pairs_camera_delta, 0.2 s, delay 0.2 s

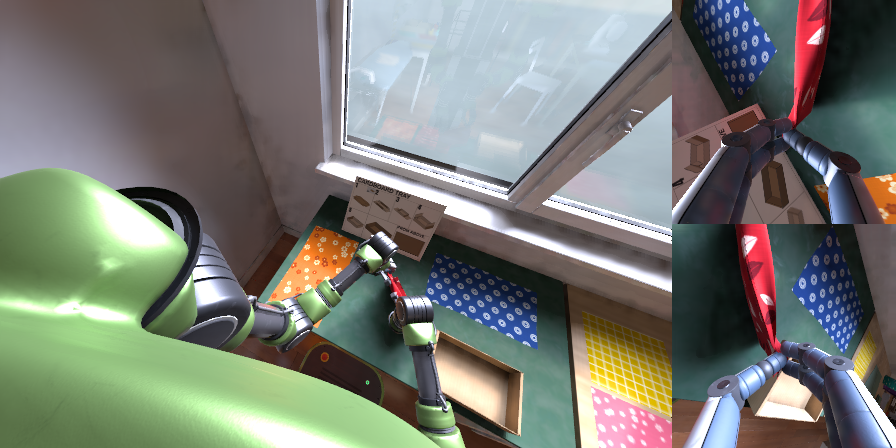R 270 333 782, 54 31 78, 78 -54 -32, 0, tips 0 -6 143, 12 5 146, -12 4 145. L 207 180 888, 54 31 78, -78 54 32, 0, tips 0 8 145, 12 0 146, -12 1 146. Base. Camera 1010, 0 -56 -83

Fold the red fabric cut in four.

R: position x=-51 y=+42 z=+31 rotation rx=-1.7 ry=-3.9 rz=+2.8 thumb thumb_x=+0 thumb_y=+25 thumb_z=-16 index index_x=+0 index_y=-21 index_z=-12 middle middle_x=+0 middle_y=-21 middle_z=-12 | L: position x=-52 y=+42 z=+31 rotation rx=-1.3 ry=-4.1 rz=+2.8 thumb thumb_x=+0 thumb_y=-29 thumb_z=-19 index index_x=+0 index_y=+23 index_z=-14 middle middle_x=+0 middle_y=+22 middle_z=-14 | base forward=+0 left=+0 turn_left=+0.0
